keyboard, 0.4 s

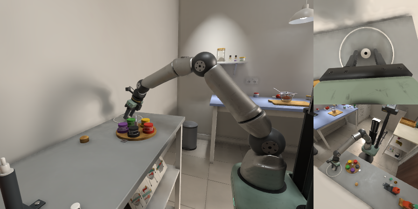R -181 268 913, -47 85 24, 46 0 89, 47. Base. Camera 288, 0 21 98, 100 1 0

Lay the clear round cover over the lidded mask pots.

> x26
